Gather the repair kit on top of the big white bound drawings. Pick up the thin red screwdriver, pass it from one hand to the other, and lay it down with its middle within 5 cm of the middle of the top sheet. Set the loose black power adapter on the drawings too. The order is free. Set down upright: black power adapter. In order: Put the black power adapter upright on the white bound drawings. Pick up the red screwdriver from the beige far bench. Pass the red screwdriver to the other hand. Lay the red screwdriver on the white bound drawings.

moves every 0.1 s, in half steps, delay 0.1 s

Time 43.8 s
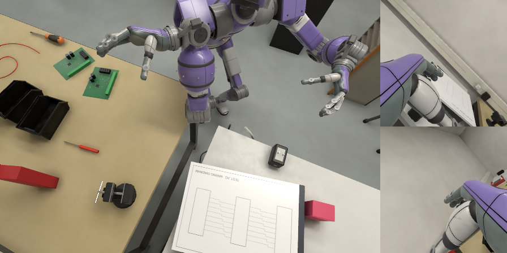C568 R457607335453509412416466542096t515488623i521606624m504606625r487607622e504683341 L600658341409523467466501594096t515512623i521394624m504394625r487393622e649702431

hold
Rm500498500
Ri498500500m500481499r500489501
Ri496500500m500456485r500458494
Ri495500500m502445462r502437467
Rm502458456r503449447
Ri498500500m502482468r502477457
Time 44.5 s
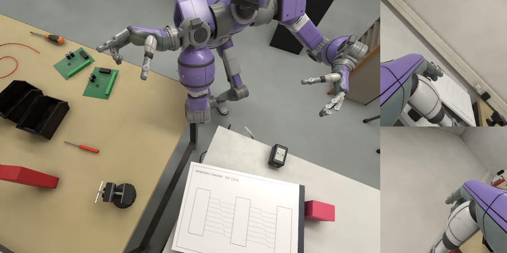C568 R457607335453509412416466542074t515488623i516605624m505548591r489543591e504683341 L600658341409523467466501594096t515512623i521394624m504394625r487393622e649702431

Rr501496479
Rm500499494r500499493
Rm500500496r500500495 Lr500501500
L498506494503494497500t500494501i500506501m500506500r500506500
L492516486506488493500t500489501i500511501m500512500r500512500
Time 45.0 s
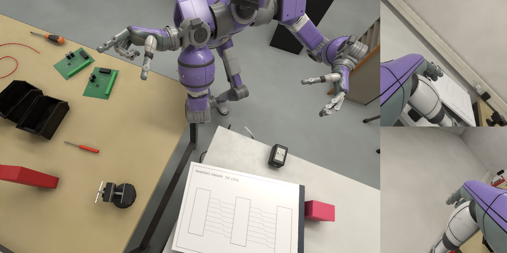C568 R457607335453509412416466542072t515488623i516605624m506544575r490540567e504683341 L600658341409525465464500593096t515511623i521396625m504395625r487395622e649702431

Rr500500499 L488526479509480490500t500492501i500507501m500512500r500511500
L484532474513474489500t500494500i500505500m500505500r500505500
L482534468514470486500t500495501i500503500r500502500
L483536466516470485500t500482501i500510501m500503500
L483536468516470485500t500498500i500501500m500501500
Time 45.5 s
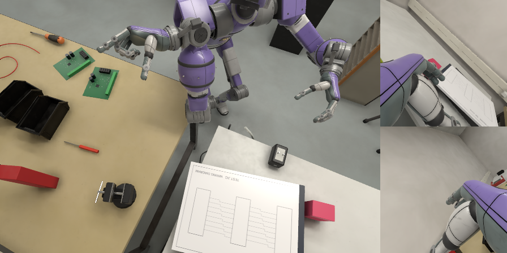C568 R457607335453509412416466542072t515488623i516605624m506544575r490540566e504683341 L596667333423539450444495582074t515496625i521408626m504406625r488405622e647702423

L483536466515468484500t500490500i500505501m500504500
L481536467513468484500t500509499i500496499m500499500
L481536467513470484500m500499500
L483536466516470485500t500508499
L483536466516470485500
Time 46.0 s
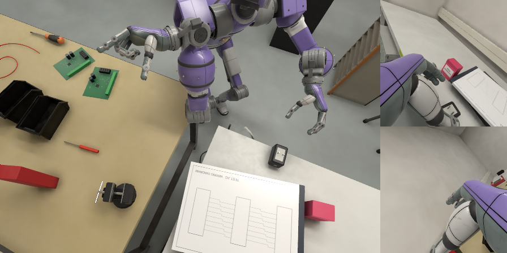C568 R457607335453509412416466542072t515488623i516605624m506544575r490540566e504683341 L592678323446556437422494562077t515499625i521407625m504406625r488406622e638702408

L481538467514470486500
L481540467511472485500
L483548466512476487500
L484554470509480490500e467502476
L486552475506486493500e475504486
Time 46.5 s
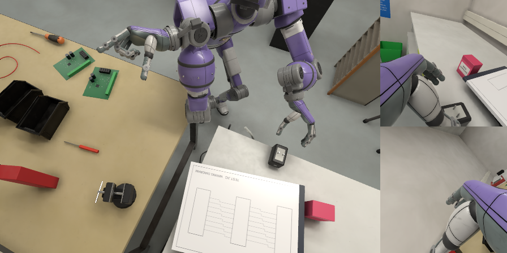C568 R457608335453509412416466542072t515488623i516605624m506544575r490540566e504683341 L589691314470569434409499541078t515500624i521406625m504406625r488406622e626701397

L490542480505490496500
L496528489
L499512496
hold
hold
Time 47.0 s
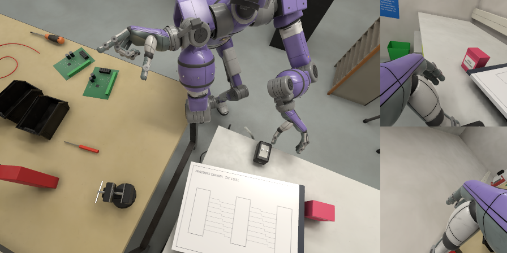C568 R457607335453509412416466542072t515488623i516605624m506544575r490540566e504683341 L587697311474571434407500536078t515500624i521406625m504406625r488406622e623702396

L496500500
L474498504500498500500
L452498508
L441498508502498499500
L443498507502496499500e459496477
L452498508500496500500e467494480
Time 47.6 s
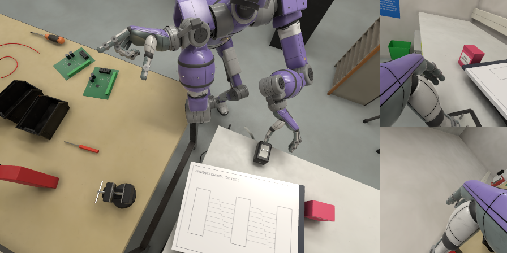C568 R457607335453509412416466542072t515488623i516605624m506544575r490540566e504683341 L577697313475571434406500535078t515500624i521406625m504406625r488406622e615703392

L462498506
L480500503
L492500501500500500500
hold
hold
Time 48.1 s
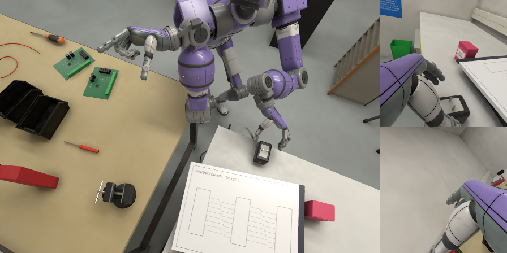C568 R457607335453509412416466542072t515488623i516605624m506544575r490540566e504683341 L571696314476571433406500533078t515500624i521406625m504406625r488406622e611702390

L498518490t500496500i500504500m500503500r500503500
L495534482t500494500i500506500m500505500r500505500
L492542479m500505500r500505500
L492540479t500495500m500501500r500504500
L494536483t500486500i500508500m500504500
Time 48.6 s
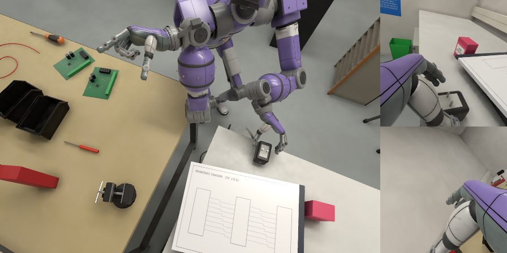C568 R457607335453509412416466542072t515488623i516605624m506544575r490540566e504683341 L569703310476571434406500533068t515494624i521412625m504411625r488411622e609705391

L495526487t500500501i500501500m500502500e499502503
L497514493t500503500i500499500
hold
hold
hold
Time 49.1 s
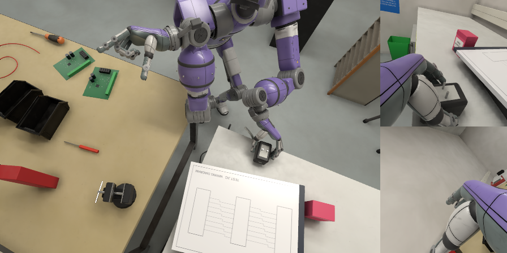C568 R457607335453509412416466542072t515488623i516605624m506544575r490540566e504683341 L569708308476571433406500534065t515493624i521413625m504413625r488412622e609705392

Lt500495500i500505500m500505500r500505500
hold
Lt500495500i500505500m500505500r500505500
Lt500496500i500505500m500505500r500505500
Lt500496500i500505500m500505500r500505500
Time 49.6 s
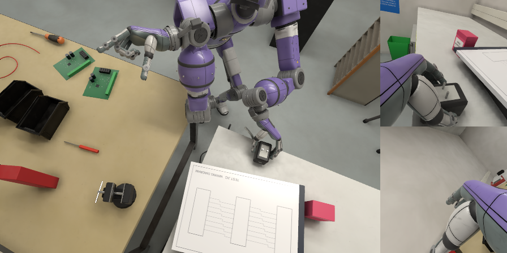C568 R457607335453509412416466542072t515488623i516605624m506544575r490540566e504683341 L569708308476571433406500534054t515488624i521419625m504419625r488418622e609705392

Lt500496500i500505500m500505500r500505500
Lt500496500i500505500m500505500r500505500
Lt500501500i500505500m500502500r500505500
Lt500495500i500502500r500505500
Lt501486498i500505499m500502499r500501500
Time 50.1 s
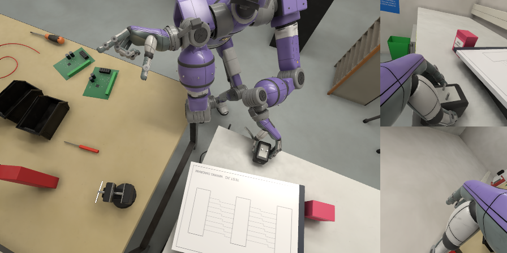C568 R457607335453509412416466542072t515488623i516605624m506544575r490540566e504683341 L569708308476571433406500534048t515487625i521425625m504424626r488425622e609705392

Lt501477496i500508498m500505498r500502500
Lt501477495i500510498r500503499
L500490500t501477495i500512498m500508498
L500470500
L497444499i500513498
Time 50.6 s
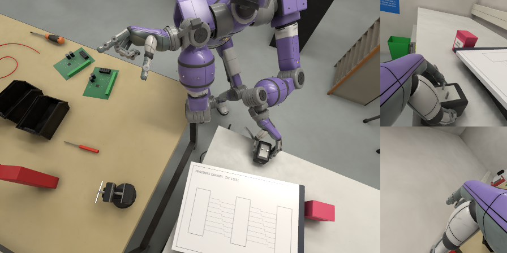C568 R457608335453509412416466542072t515488623i516605624m506544575r490540566e504683341 L568705308476571434406500534044t516484624i521424625m504424625r487424622e609704391

L494422496500502500500t500478496e494462468
L482412486500508500500e489452459
L463418469500516500500e487440456
L444434455500524500500e495422453
L430456445500532500500e501416459
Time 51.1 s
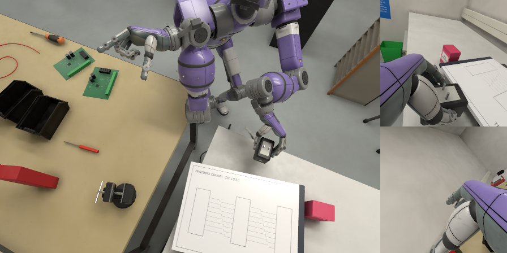C568 R457607335453509412416466542072t515488623i516605624m506544575r490540566e504683341 L560685301469571437410500544044t515484624i521425625m504424625r487425621e606690380

L423478439500534500500e497418465
L420490436500534500500e489422470
L419494434500536500500e479422474
L418494435500538500500e468424478
L423498437499534503500e459428483
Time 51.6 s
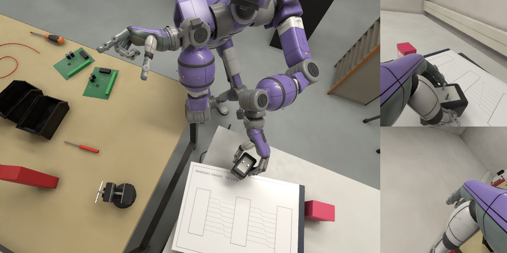C568 R457607335453509412416466542072t515488623i516605624m506544575r490540566e504683341 L538682284451572451430500571044t515484624i521425625m504425625r487425621e601668372

L429506443499530503500e448438488
L444516453498524501500e445454491
L456530463498514501500e447476497
L471538475500506500500e453500501
L481536484500502500500e464512501
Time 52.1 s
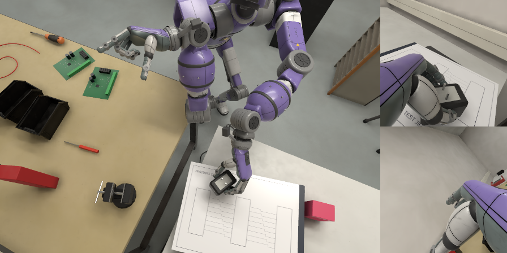C568 R457608335453509412416466542072t515488623i516605624m506544575r490540566e504683341 L523687273442571460443500582044t515484624i521425625m504425625r487425621e586658370

L490526491
hold
hold
hold
L500502500
L500508500
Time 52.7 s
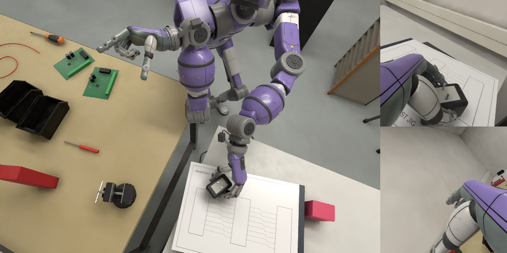C568 R457607335453509412416466542072t515488623i516605624m506544575r490540566e504683341 L522691272442571460444500583044t515484624i521425625m504425625r487425621e584660370

L500510500
L501510502
L501510502
L502512499
L500512500i499512498m500506499
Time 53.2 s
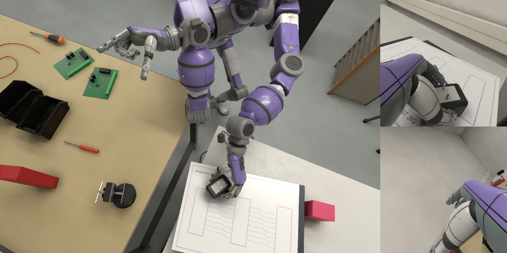C568 R457607335453509412416466542072t515488623i516605624m506544575r490540566e504683341 L522694272442571460443500582044t515484624i521425625m504425625r487425621e584662370

L500510500
L500498500
hold
hold
hold
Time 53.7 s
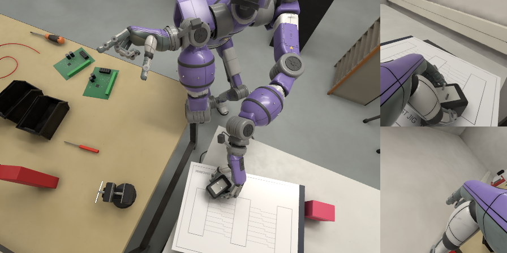C568 R457608335453509412416466542072t515488623i516605624m506544575r490540566e504683341 L522694272442571460444500583044t515484624i520425625m504424625r487425621e584662370

hold
hold
R484508485504494500500t500505501i500495501 Lt500488498i500506499m500503499r500501500
R466516468511488500500t500511501i500489501 Lt499500500i500501500m500501500r500501500
R449522462516484502500t500512501i500489501 Lt500501500i500499500m500499500r500499500
R438526461519480504500t500511500i499488496 Lt500501500i500498500m500498500r500498500
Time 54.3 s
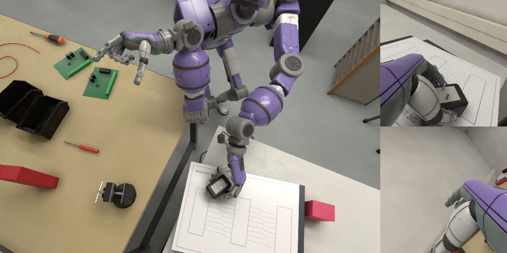C568 R451611329460515410413463532057t515498624i516595625m506544575r490540566e501684341 L522694272442571460443500582047t515487624i520424625m504424625r487424622e584662370

R435528469519478504500t500510494i500487487e453500501 Lt500501500i500497500m500497500r500497500
R435528482518478502500t500512487i501486483e449494500 L500502500t500502500i500497500m500497500r500497500
R440530493520478503500t500511483i501489487 Lt500507500i500492500m500492500r500491500
R445530502520478503500t501509487i501490494 L503496501t500509500i500490500m500490500r500489500
R449530500520478503500t501511494i501492499 L508476505t500507500
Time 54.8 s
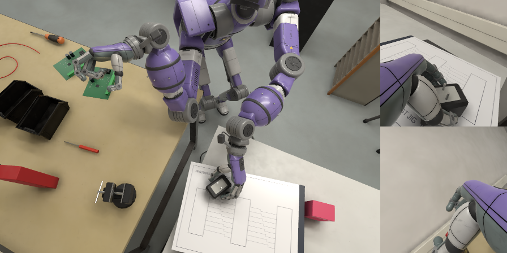C568 R435619325479531407410457506029t516515609i516575608m506544575r490540566e488682341 L522694272442571460443500582062t515493625i521415625m504415625r487415622e584662370

R450528493520478503500t500502500i501497499m500500499 L519454512t500503500
R447528486520478503500t501510497i502490496m500500497r500500498 L536434521500502500500e561452498
R443530479520478503500t500502499i500498500m500499500r501500500 L549422528500506500500e580442502
R442530477520478503500t500503499m500500501r500500501 L563426536502508499500e592454512
R439530476522478502500t500501501r500500501 L578434541502512499500e601468517
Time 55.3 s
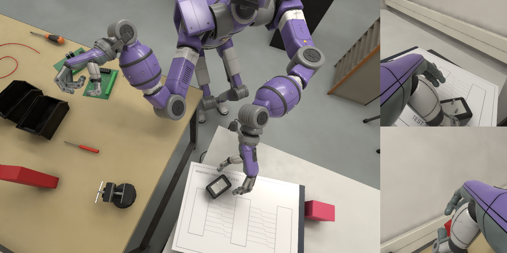C568 R421628320497548413413456478017t517523606i517568607m506543574r490540566e476677343 L532677279441571462446500584069t515496625i521412625m504412625r487411621e601651371

R439528476520478503500t501506498i501494498m500500499r500500499 L587446544500516500500e612478530
R439530476520478503500t501501500i500501500m501500500r500501500 L594458545501518502500e610484537
R441530475520478503500t500499500m501500500r500500501 L597464547503520501500e604500544
R441528475520478501500m500500501r500500501 L594464545502520499500
R441530475520478501500 L597466547500520500500
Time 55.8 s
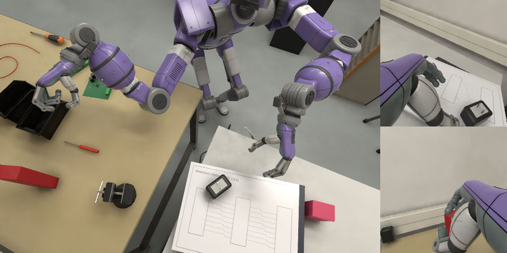C568 R405637314514565425422461452016t517525606i517569607m507544574r490540567e461672348 L557665291435571472460500591069t515496625i521412625m504412625r487411621e629649381

R444528476519480504500 L597464547500520500500
R448524477517482504500 L594468545500520500500
R454522479516484502500 L588470541500518500500e559498553
R461520483513488501500 L576474535502516499500e546496547
R469516486510490503500 L568474532502514499500
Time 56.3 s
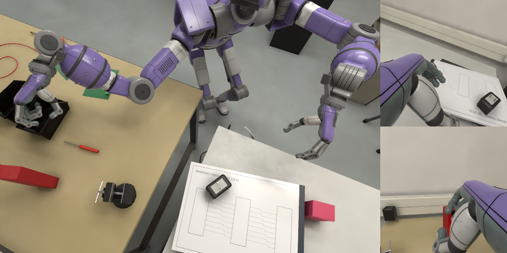C568 R392644309525576440433469433017t517525606i517569607m506543574r490540566e449666355 L580656303432571482475500597069t515496625i521412625m504412625r487411621e646649395

R482508492505496502500 L552482523502510499500
L539486517500508500500
L521494509
L508498503
hold
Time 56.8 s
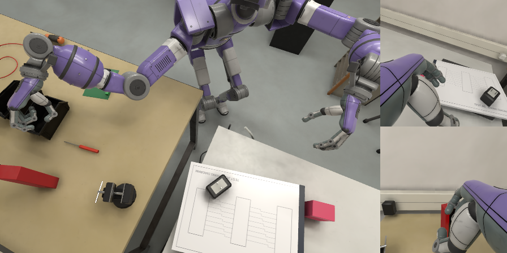C568 R390645308525577442434470431017t517525606i517569607m506543574r490540566e447665356 L589653308431571487481500598069t515496625i521412625m504412625r487411621e650650400

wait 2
R502502499
R501506497501498502500
R500510494503496503500
R499514492503496503500e496510506
R501518491504496505500e493516509
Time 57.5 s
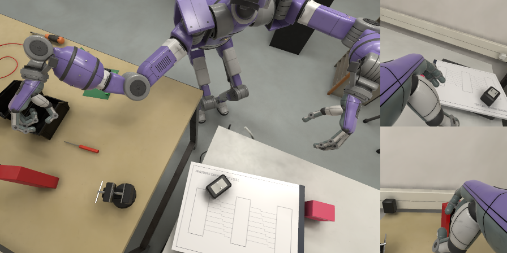C568 R390647307525579443436469429017t517525606i517569607m506543574r490540566e447666357 L589653307431571487481500598069t515496625i521412625m504412625r487411621e650650400

R500524489505494507500e492522514
R500528489505494507500e489522515
R502534489507492506500e488528519
R502538489507490506500e485528523
R500540489507490506500e484526525
